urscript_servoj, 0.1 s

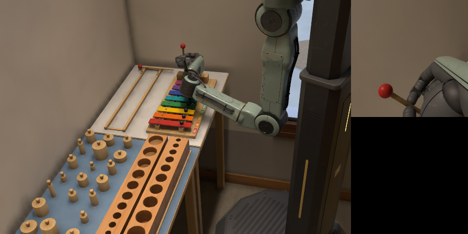R joints -8 -5 110 -75 -65 163, 601 -140 873, 96 -29 -6, -29 -95 -11, 0, tips 23 44 128, 25 66 130, 8 54 76, -13 52 68. Torso joints 524. Base. Camera -510 1148 1814, 54 -59 -60, -77 -63 -8
servoj([-0.1335, -0.0909, 1.9261, -1.3029, -1.1276, 2.8375])
rq_move(255)
set_thumb([0.023, 0.044, 0.128])
set_index([0.025, 0.066, 0.130])
set_middle([0.008, 0.054, 0.076])
set_ring([-0.013, 0.052, 0.068])
set_torso([0.524])
set_base([0.000, 0.000, 0.0000])

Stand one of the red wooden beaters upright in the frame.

servoj([-0.1335, -0.0922, 1.9209, -1.3046, -1.1265, 2.8429])
set_thumb([0.024, 0.049, 0.126])
set_index([0.026, 0.061, 0.128])
set_base([0.000, 0.000, 0.0001])
